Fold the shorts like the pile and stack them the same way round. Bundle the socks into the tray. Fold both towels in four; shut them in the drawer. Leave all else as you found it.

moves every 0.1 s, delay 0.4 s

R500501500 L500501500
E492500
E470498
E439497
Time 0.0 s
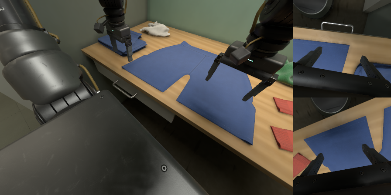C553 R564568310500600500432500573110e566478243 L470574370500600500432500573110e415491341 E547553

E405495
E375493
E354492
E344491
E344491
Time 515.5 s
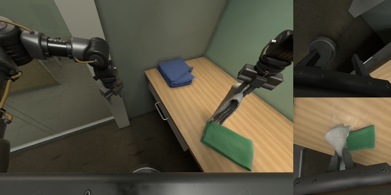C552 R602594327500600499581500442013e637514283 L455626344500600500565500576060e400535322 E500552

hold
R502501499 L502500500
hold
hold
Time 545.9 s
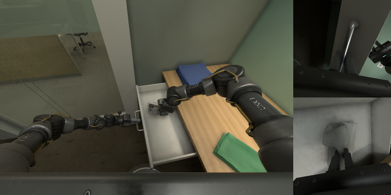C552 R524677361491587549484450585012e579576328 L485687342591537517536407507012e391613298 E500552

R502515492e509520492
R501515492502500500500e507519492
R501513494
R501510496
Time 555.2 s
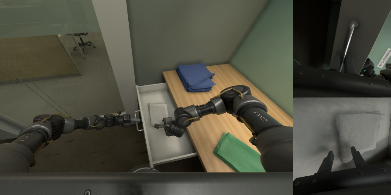C552 R531686333491586549484450585049e593592318 L486687342591537517536407507012e392613298 E500552

R500506503
R501506503
R501506503
R500506503
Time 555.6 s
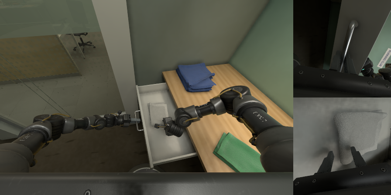C552 R532688334491586549484450585049e593592318 L486687342591537517536407507012e392613298 E500552

R500505503
hold
R500502501
hold
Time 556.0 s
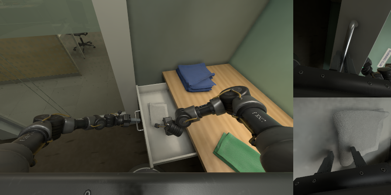C552 R532690336491587549484450585049e593593318 L486687342591537517536407507012e392613298 E500552

hold
R499501503
R499501506
R498501511
R497501513
R496501516
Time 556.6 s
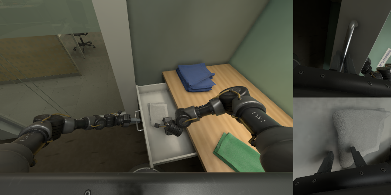C552 R532690336491587549484450585049e592593318 L486687342591537517536407507012e392613298 E500552

R497501515
R497502515
R497501515
R497501515
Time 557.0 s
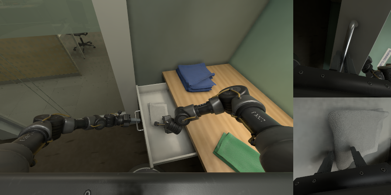C552 R531690340491587549484450585049e591592319 L486687342591537517537407507012e392613298 E500552

R497501516
R497501515
R497501514
R497501515
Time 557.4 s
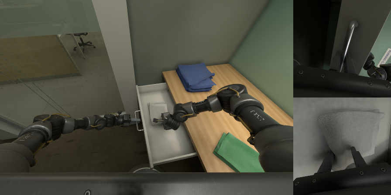C552 R530690346491587549484450585049e589591320 L486687342591537517537407507012e392613298 E500552

R497501514
R497501516
R497501515
R497501516
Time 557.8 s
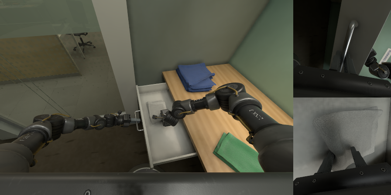C552 R529690352491587549484450585049e587590321 L486687342591537517537407507012e392613298 E500552

R497502515
R498501515
R497501515
R498501512
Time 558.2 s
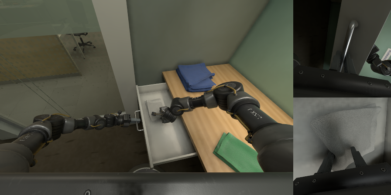C552 R528690358491587549484450585049e585589322 L486687342591537517537407507012e391613298 E500552

R498501508
R499502505
hold
hold
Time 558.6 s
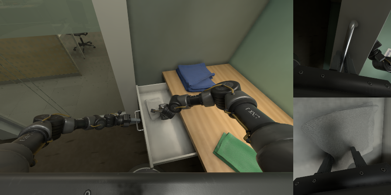C552 R527690363491587549484450585049e582589323 L486687342591537517537407507012e392613298 E500552

hold
R501498495
R502494490
R503488486
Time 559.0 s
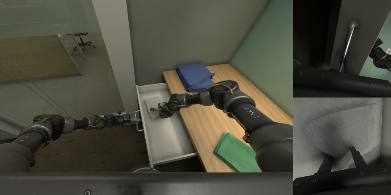C552 R526690365491587549484450585049e582589323 L486687342591537517537407507012e392613298 E500552

R503485485
R502482490498502500500
R501481496496504500500
R499479500495505499500
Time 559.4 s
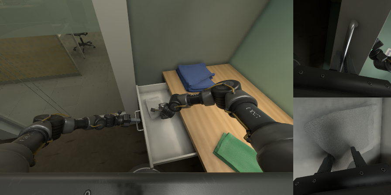C552 R527688362491586549484450585049e584587323 L486687342591537517536407507012e392613298 E500552

R499479500495505499500
R499477500495506499500
R500477500495506500500
R499474501496506500500
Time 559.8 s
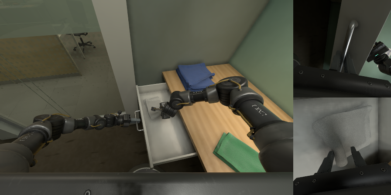C552 R528680359493588546488453588049e586583324 L486687342591537517536407507012e392613298 E500552

R499475500496505499500
R499473501495505499500
R499474500495505499500
R499477500496505499500
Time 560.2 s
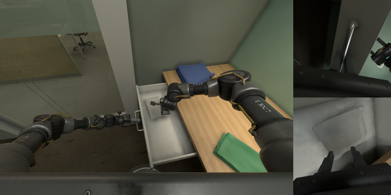C552 R527669359497591541495459591049e585576326 L486687342591537517536407507012e392613298 E500552

R499483500497503500500
R499491500498502500500
hold
hold
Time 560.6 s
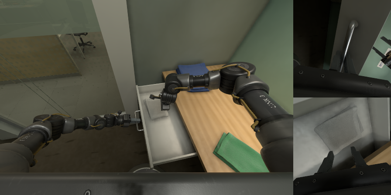C552 R527658359500593536501464593049e582569329 L486687342591537517536407507012e392613298 E500552

hold
hold
R502496499499503501500
R505489498497506502503
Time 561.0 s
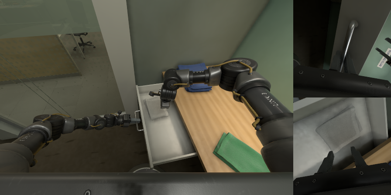C552 R527656359501594534502466594049e581567329 L486687342591537517536407507012e392613298 E500552

R509480496495510503500e508479501
R511475494494513504500e510470501
R513473494494515505500e512465500
R515475493493515505500e514466497
R517478492493515504500e515474496
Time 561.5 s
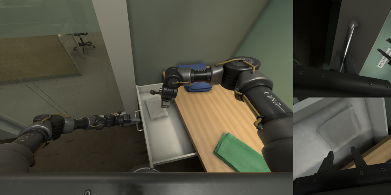C552 R528651358501595531510469595052e583563329 L486687342591537517536407507012e391613298 E500552

R517481491493514504500e519480494
R518486490493514505503e519485493
R519490491493515504500e521483492
R520494490495516503500e518490493
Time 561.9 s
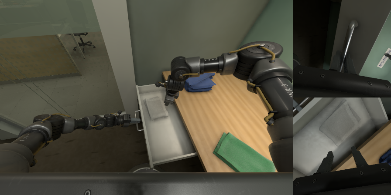C552 R534641355500598522532479592052e589551328 L486688342591537517536407507012e392614298 E500552

R522498489496516502500e520495492
R524499488497516501500
R527500488498516501500
R529499487498517501500
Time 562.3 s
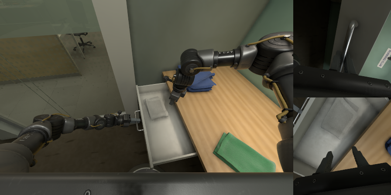C552 R542636351498599514552489585055e597544325 L486687342591537517536407507012e392613298 E500552

R530499486498517501500e526495486
R532499485498517500500e526492485
R533499485498516500500
R534500484498516501500
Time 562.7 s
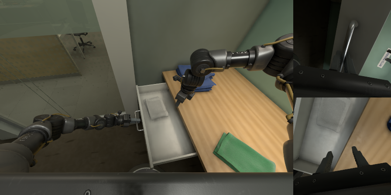C552 R553635346499599511570493571055e606544321 L486687342591537517536407507012e392613298 E500552

R535500483498516501500
R536500483498517501500
R535500483498516500500
R535500481498516500500
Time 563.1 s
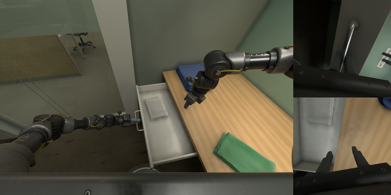C552 R566634340500600509585495553055e618542314 L486687342591537517536407507012e392613298 E500552

R535500480498517501503
R535500479498517501500e525497471
R534501479497517501500e523492471
R533501479497516501500e523494469
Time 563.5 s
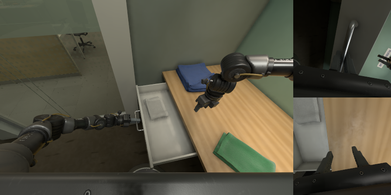C552 R580634332501600506595497532055e630543304 L486687342591537517536407507012e391613298 E500552

R532501477498517501500
R531500476498517500500
R529501476498516500500
R528501475499515501500
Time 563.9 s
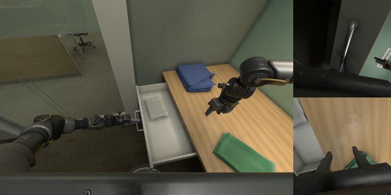C552 R594634323500600503600499509058e640542291 L486687342591537517536407507012e392613298 E500552

R526501473500513502500
R527502468500512503500
R528503463501511503500
R530505458501511503500
